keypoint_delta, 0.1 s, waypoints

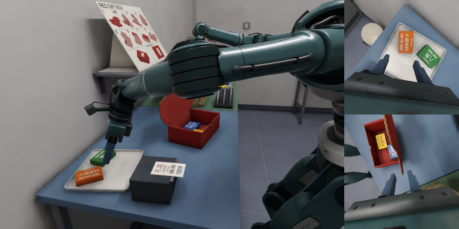R 95 228 1034, -16 94 -30, -87 1 49, 32. L -216 361 582, -39 92 -9, -18 2 98, 65. Base. Camera 453, -2 38 92, 100 4 0

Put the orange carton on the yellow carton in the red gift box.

R500501501499500499499500500 L444532504481495480511497488 B500500500
